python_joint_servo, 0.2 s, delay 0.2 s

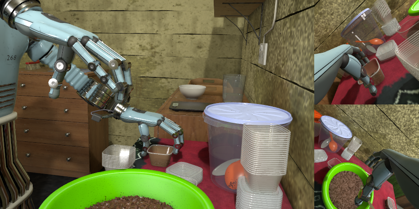R joints 36 77 -1 127 59 -82 46, 545 -281 265, 0 0 -100, 100 0 0, 108, tips 16 23 126, 25 155 127, 7 155 127, -11 156 122, -28 156 103. L joints 44 34 -48 108 -6 -71 65, 620 46 42, 21 -1 -98, -98 4 -21, 84, tips 16 -34 127, 25 -134 127, 6 -134 127, -11 -129 122, -27 -132 106. Torso joints 274. Camera 762 -741 350, -19 96 -21, 98 20 2
right.servo_j([0.629, 1.339, -0.019, 2.209, 1.027, -1.427, 0.794])
right.gripper.move(0.108)
right.move_thumb(0.016, 0.023, 0.126)
right.move_index(0.025, 0.155, 0.127)
right.move_middle(0.007, 0.155, 0.127)
right.move_ring(-0.011, 0.156, 0.122)
right.move_little(-0.028, 0.156, 0.103)
left.servo_j([0.762, 0.589, -0.839, 1.878, -0.111, -1.238, 1.143])
left.gripper.move(0.084)
left.move_thumb(0.016, -0.034, 0.127)
left.move_index(0.025, -0.134, 0.127)
left.move_middle(0.006, -0.134, 0.127)
left.move_ring(-0.011, -0.129, 0.122)
left.move_little(-0.027, -0.132, 0.106)
torso.move(0.274)

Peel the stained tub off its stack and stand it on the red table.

left.gripper.move(0.086)
left.move_thumb(0.016, -0.032, 0.129)
left.move_index(0.025, -0.136, 0.127)
left.move_middle(0.006, -0.137, 0.127)
left.move_ring(-0.011, -0.132, 0.122)
left.move_little(-0.027, -0.135, 0.106)
